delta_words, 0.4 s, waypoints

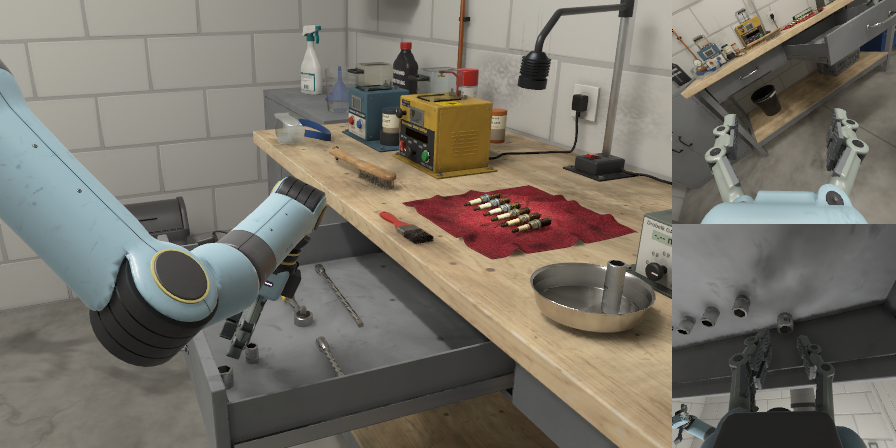R -155 488 814, -43 90 -6, 11 -1 -99, 36. L -733 432 1349, 99 17 -1, -9 43 -90, 104. Camera 557, 0 35 94, 100 1 0

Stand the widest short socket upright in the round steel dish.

R left 16 down 44 near 3 tipaway 0 L right 0
